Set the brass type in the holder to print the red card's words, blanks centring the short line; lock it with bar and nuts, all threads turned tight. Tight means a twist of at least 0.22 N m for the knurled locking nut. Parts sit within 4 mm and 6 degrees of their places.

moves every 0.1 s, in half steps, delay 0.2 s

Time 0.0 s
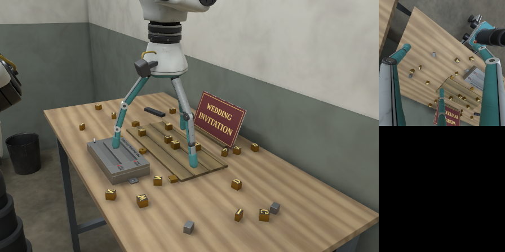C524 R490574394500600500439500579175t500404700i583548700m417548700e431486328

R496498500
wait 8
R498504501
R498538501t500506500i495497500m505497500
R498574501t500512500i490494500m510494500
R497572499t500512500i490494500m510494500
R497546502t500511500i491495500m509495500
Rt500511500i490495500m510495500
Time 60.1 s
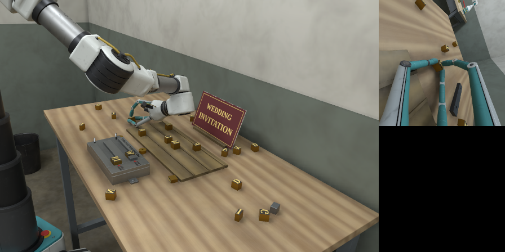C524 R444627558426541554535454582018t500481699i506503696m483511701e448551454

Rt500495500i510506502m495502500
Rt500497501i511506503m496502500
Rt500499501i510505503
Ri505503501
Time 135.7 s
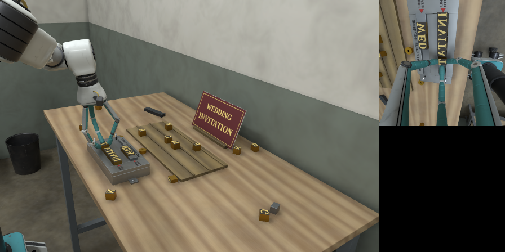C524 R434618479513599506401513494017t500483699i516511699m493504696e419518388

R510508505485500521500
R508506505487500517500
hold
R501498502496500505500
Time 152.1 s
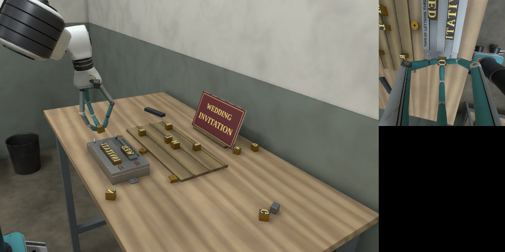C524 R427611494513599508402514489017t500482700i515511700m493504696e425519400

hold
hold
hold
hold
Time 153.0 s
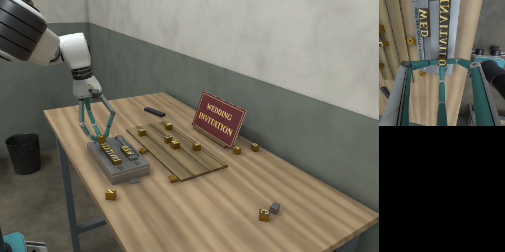C524 R430615485515599508401515493017t500482700i515511700m493504696e421519392

R498510501
R493506500
R492502498
R493502497
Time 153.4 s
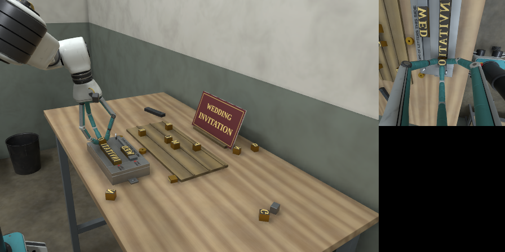C524 R430618485515598509402516492017t500482700i515511700m493504696e421519392

R497504499499500503500
R504506502493500511500e512490516
R509508506487500520500
R510508505485500521500
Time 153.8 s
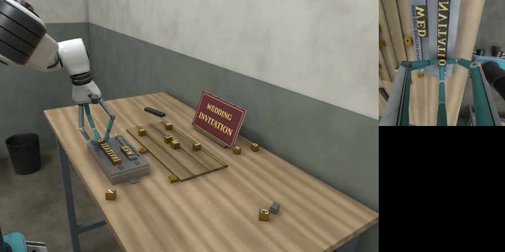C524 R430618485515598509402516492017t500482700i515510700m493504696e421520392

R509504504487500517500
R504502502493500511500
Ri493488497
R500500500
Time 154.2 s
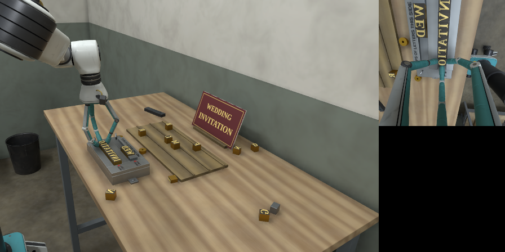C524 R431620485505600502400505491017t500482700i515511700m493504696e424518397

hold
hold
Rt500507498i495491498
R498502501t500502499i498497499
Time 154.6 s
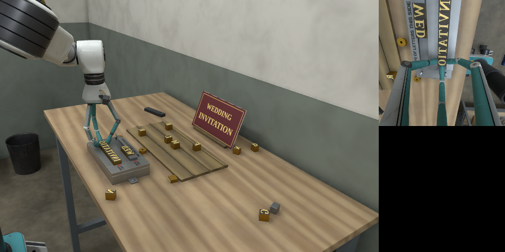C524 R431620485502600501400502491016t500482700i515511700m493504696e425518398

R498500501t500499500i501500500m499500500
Rt500498500i501500500m499501500
R497498499t500498500i502501500m498501500
R497496499t500498500i503501500m497502500
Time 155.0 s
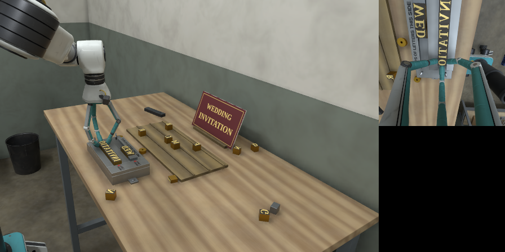C524 R431620485502600501400502491018t500482700i515511699m493504696e425518398

R497490499t500496500i504502500m496502500
R496480498t500497500i504501500
R500470486t500499500i502500500m495503501
R507462467t500499500i501499500m493504502
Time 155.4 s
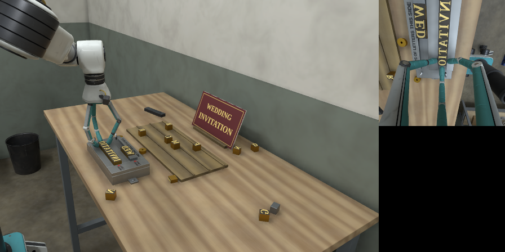C524 R431620485502600501400502491024t500478700i518513699m490506696e425518398

R519466433500494500500m493504503
R529472404500488500500i500499500
R538484374498482501500m497501501
R545490355498476501500
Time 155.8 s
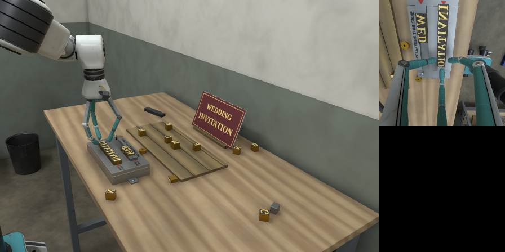C524 R432615481502600501400502491032t500476700i520513699m483510698e423515393

R550494343498474501500t500501500
R551496337498472501500
R550500340500474500500
R549506346500474500500
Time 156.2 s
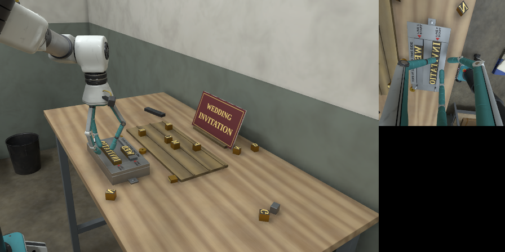C524 R440614459501600501402502480034t500476700i520512699m480511699e414508377

R544520363500476500500
R534532386498480501500
R522542419498484501500
R512544452
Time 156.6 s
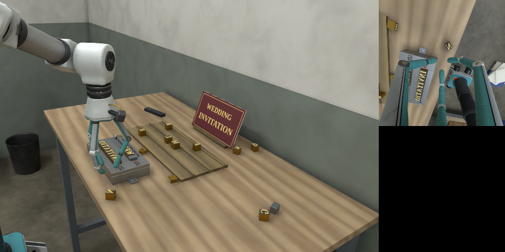C524 R448615435501600501406501466034t500477700i520512699m480511699e403500365

R505534478
R500518493
R499504498499498498500
hold
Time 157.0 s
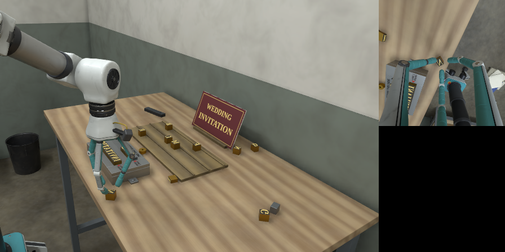C524 R451622424500600501409500459034t500477700i520512699m480511699e401500363

hold
hold
hold
R497508502500502500500
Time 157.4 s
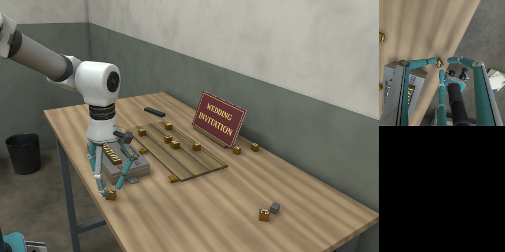C524 R451623424500600500409501459034t500477700i520512699m480511699e401500363

R495518503
R495526503500504500500
R495526503
R497520502
R498512501500500500500t500504500i498498500m502499500
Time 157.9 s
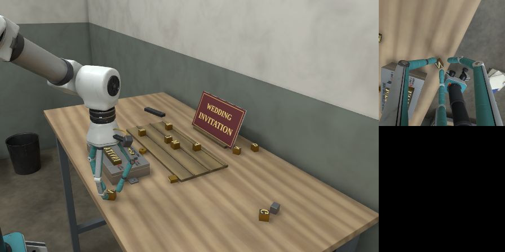C524 R451626424500600501408500460034t500477700i520512699m480511699e402501364

R498506501t500509500i493496500m507496500
Rt500513500i490494500m510495500
Rt500501499i490494500m500501500
Rt500504498i498499499m505495498
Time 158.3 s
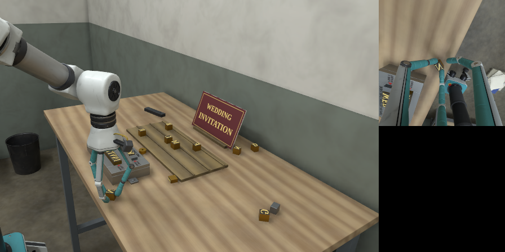C524 R451628424500600501408500460025t500482700i516510699m482511700e403503365

Rt500507496i497498497m509491495
R497494499
R497476499t500509498i496497498m511491496
R497454502500504500500m509490497
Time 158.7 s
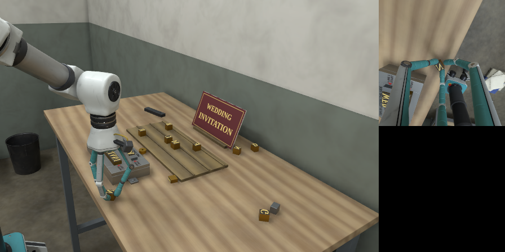C524 R451628424500600501408500460019t500483699i509505697m484511699e403503365

R496434505500520500500i498499500
R493424511501542497500m508489497
R483422537502570496500
R473428562504592495500
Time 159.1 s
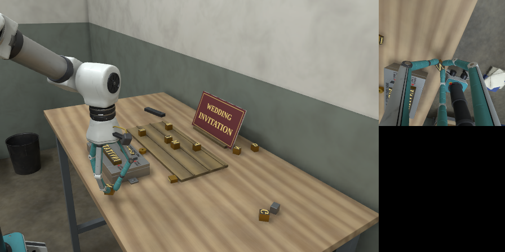C524 R451622424500600501406500465016t500484699i507504697m485512699e402501364

R464442589505608497500
R458460605508616497500i499500499m508488496
R455478616508620497500e539516532
R452490618511622498500e543524541
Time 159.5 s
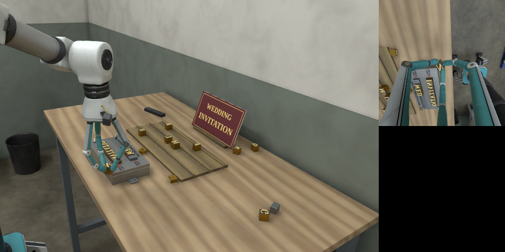C524 R448611434503600502401503513016t500484699i507504697m484512700e400499362

R453494620511622498500e548530550
R452496618512620500500e548534553
R452498618514620500500
R453496620514620500500
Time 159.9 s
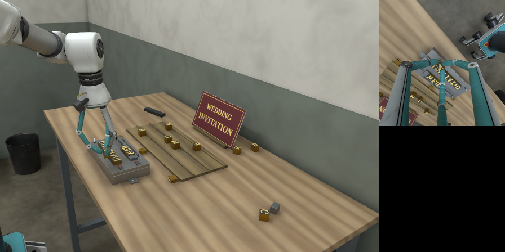C524 R441610453507600504430502571016t500484700i506504696m484511700e407502369

R455498619516622499500
R454500617517620501500
R455504612517614501500
R458508602517604501500e532552572
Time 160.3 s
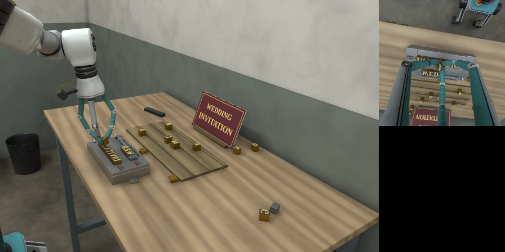C524 R434610471510599506488495599016t500484700i506504696m484511700e415510379

R466516581513580501500
R476522556510554501500
R484518531506530501500
hold
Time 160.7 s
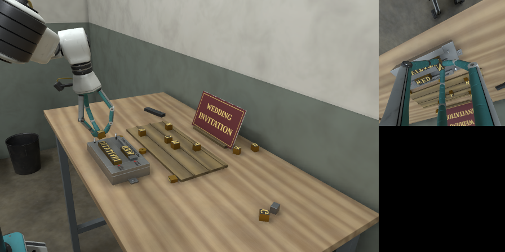C524 R429612487513599508540488591016t500484700i506504696m484511700e421519392

hold
hold
hold
R497504499497496499500
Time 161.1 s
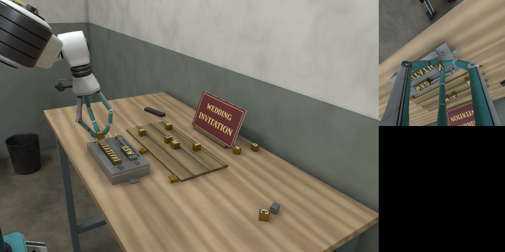C524 R427614490513599508549486586016t500483700i506504696m484511700e422522395

R496512498496494498500
R496518498
R496518498497496499500
R496514498
R496510500
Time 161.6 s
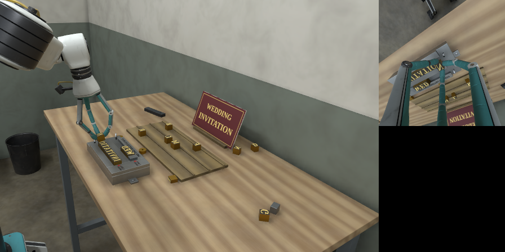C524 R428616489514599507546487588016t500484700i506504696m484511700e422523396

R494506499
R492504498
R494502499
R497504499497500502500
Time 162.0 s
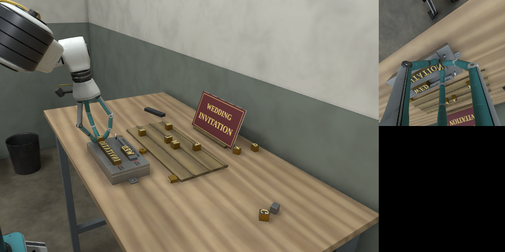C524 R427618489513599507546488588016t500484700i506504696m484511700e422524396

R504506502491500513500
R508508505487500520500
R509506506485500521500m508487496
R508504505487500517500
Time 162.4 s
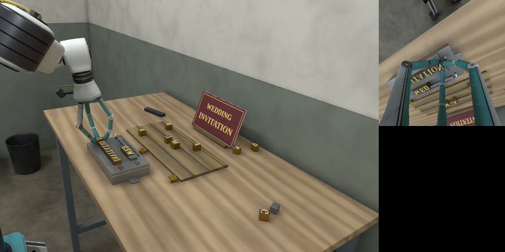C524 R427619489510599504546491588016t500484700i506504696m484511700e422524397

R504502502
hold
hold
hold
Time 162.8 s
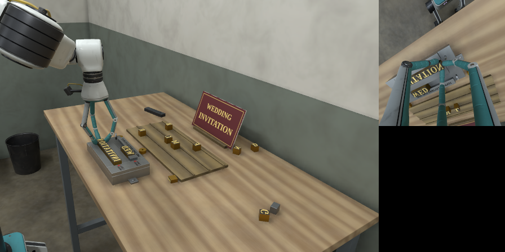C524 R428620489501600498546501589016t500483700i506504696m484510700e425524402

Rt500506498m506491497
R499502498t500502499m502497499
R499500498t500499500i501500500m499500500
Rt500499500i501501500m499501500
R497498499t500498500i502501500m498501500
R498496501t500497500i503502500m497501500
R498490501t500496500i504502500m495501500
R498480501t500496500m495501500
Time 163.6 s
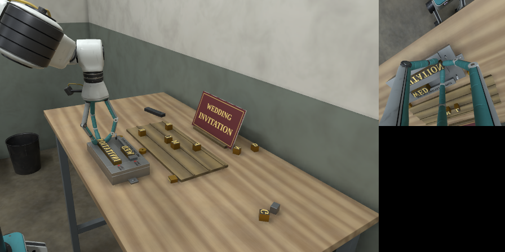C524 R428620489501600498546501589019t500482700i507505696m483512699e425524402

R496470500t500498500i506503501m499500500
R496460500i506503502m502499500
R496456500i506503503
R498454501i504502502m502499500
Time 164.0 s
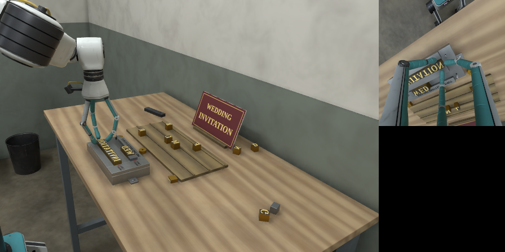C524 R428618489501600498546501589029t500477700i512507696m478513699e425523402

R497466502i503502501
R497480502
hold
hold
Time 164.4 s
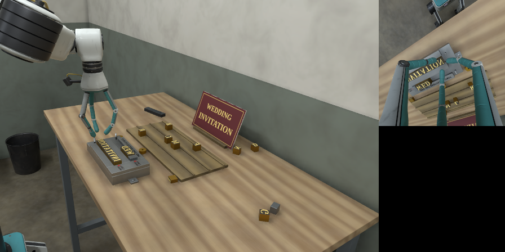C524 R428612489501600498546501589032t500477700i518510699m481512699e425520401

hold
B501498500
B504492500
B508483500
B513473500
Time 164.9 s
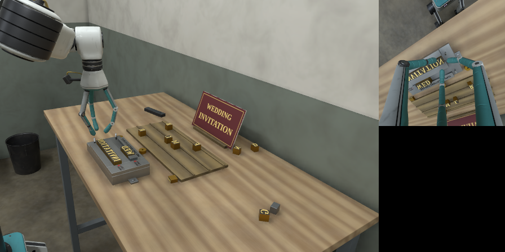C524 R428611489501600498546501589032t500477700i519511699m481512699e425520401

R503500493501500502500 B517464500
R505500492 B521456499
B524449499
B527444500
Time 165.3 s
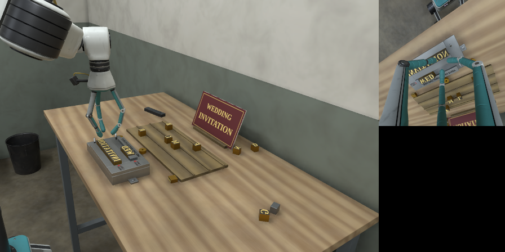C524 R437611484501600497546502589032t500477700i519511699m481512699e434520395

B529440500
B531438500
B532436499
B532435499
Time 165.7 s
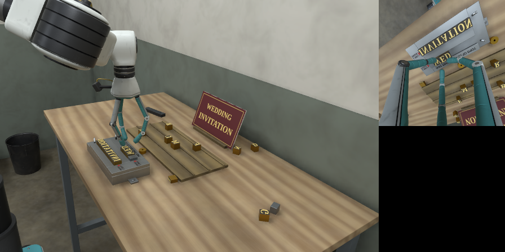C524 R459611470501600498546501589032t500477700i519511699m481512699e455520381

B531436500
B530438500
B528442500
B526447499
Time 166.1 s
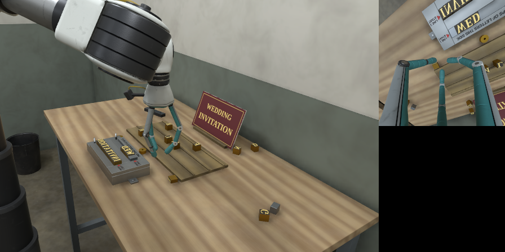C524 R484611454500600498547501588032t500477700i519511699m481512699e481520366

B523454500
B519461500
B515469500
B511478500
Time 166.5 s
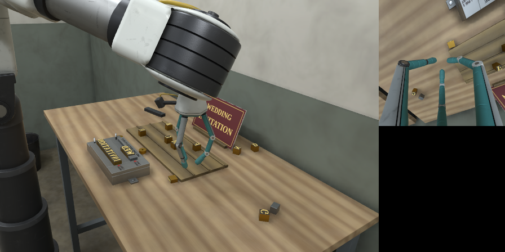C524 R506611441500600498547501588032t500477700i519511699m481512699e502520354

B507487500
hold
hold
hold
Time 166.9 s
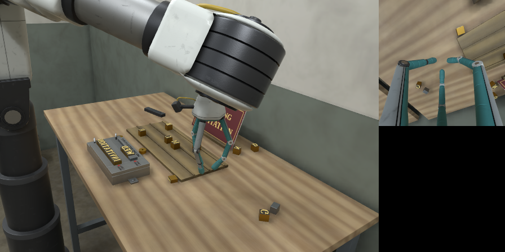C524 R515611435500600498547501588032t500477700i519511699m481512699e512520349

hold
R501500497
hold
hold
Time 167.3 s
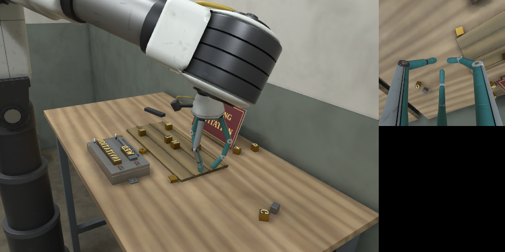C524 R514611436501600498547501589032t500477700i519511699m481512699e512520349

hold
hold
hold
R513498520
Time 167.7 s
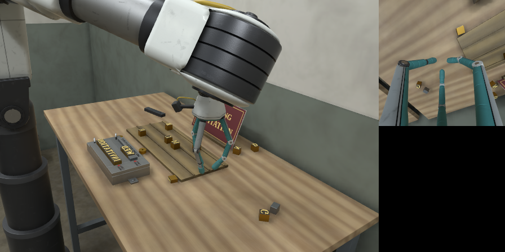C524 R515611435500600498547501588032t500477700i519511699m481512699e512520347

R530498540500502500500
R557500571503512501500
R578500593507526503500
R595502613509538504500
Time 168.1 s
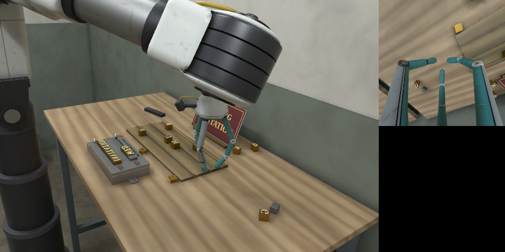C524 R518611439500600498547501588032t500477700i519511699m481512699e512521350

R605502625512546504500e522514602
R612502632513550506500
R616500637514552508500
R616500637513554509500
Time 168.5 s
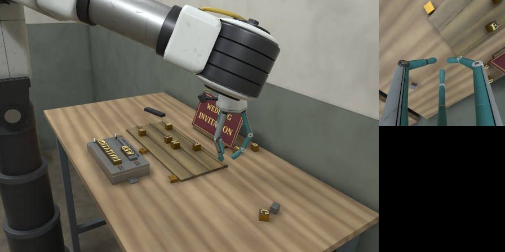C524 R533612456498600503564499577032t500477700i519511699m481512699e516523364

R613502637513552509500
R607502636511550507500e490504660
R595502634511546507500e482496673
R564518623508534505500
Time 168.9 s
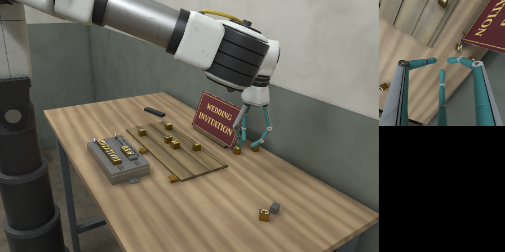C524 R551613479494599511583499556032t500477700i519511699m481512699e518526386

R529534605
R506550572
R497556540
R495544515
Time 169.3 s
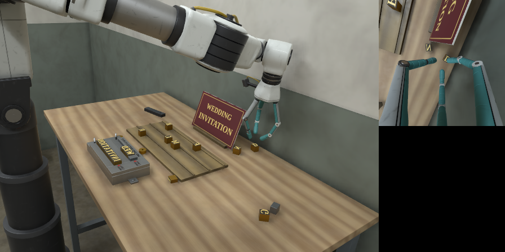C524 R562616499492598516592501540032t500477700i519511699m481512699e513525412

hold
R497506499
hold
hold
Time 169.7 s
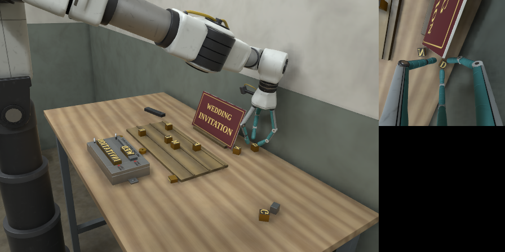C524 R562623502493599516592500540032t500477700i519511699m481512699e509528422

hold
R496508498
R495518496
R495526496
R494526499
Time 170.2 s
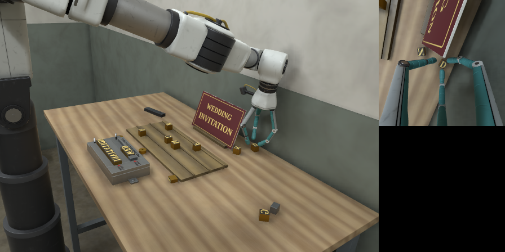C524 R562624502493599516592500540032t500477700i519511699m481512699e509528421

R496520500
R496512500
R496506500
hold
